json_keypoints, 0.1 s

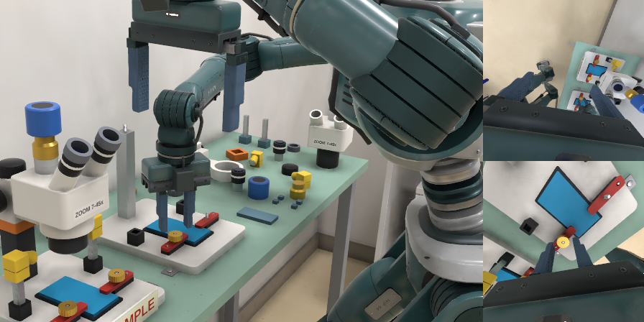R 417 48 50, 0 0 -100, -83 -56 0, 36. L 329 366 351, 1 -1 -100, 94 -35 1, 110. Base. Camera 175 1018 541, 12 -93 -35, -99 -15 4
{"right": {"points": [416.9, 48.0, 170.0, 440.1, 63.8, 50.1, 393.9, 32.2, 50.0]}, "left": {"points": [328.2, 366.7, 471.1, 389.9, 343.4, 351.6, 268.1, 388.9, 350.6]}, "base": [0.0, 0.0, 0.000]}

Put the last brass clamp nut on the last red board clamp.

{"right": {"points": [416.0, 37.0, 180.0, 437.3, 54.5, 59.9, 396.0, 16.7, 60.2]}}
